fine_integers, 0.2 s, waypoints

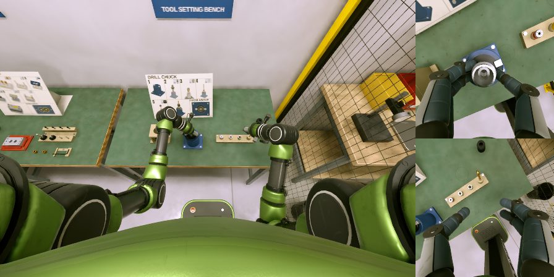R 453 -235 1125, 32 -18 -93, -47 -88 1, 53, tips 0 -36 146, 12 35 147, -12 35 147. L 548 98 990, 29 -15 -94, -50 -87 -2, 27, tips 0 22 144, 12 -22 146, -12 -23 146. Base. Head 0 63. Camera 97 0 1809, 45 0 -90, 0 -100 0
45349,-23508,112541,29073,-7224,5517,5348,0,-3583,14554,1152,3475,14675,-1151,3475,14675,54804,9753,99039,29291,-7880,5023,2748,0,2210,14446,1151,-2193,14598,-1152,-2302,14627,0,0,0,-3,11062

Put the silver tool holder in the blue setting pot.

45320,-23521,112555,29075,-7224,5513,5412,0,-3607,14556,1151,3540,14703,-1151,3540,14703,54808,9749,99074,29293,-7883,5037,1506,0,2316,14446,1151,-2195,14599,-1152,-2305,14627,16,-1,0,-5,11060
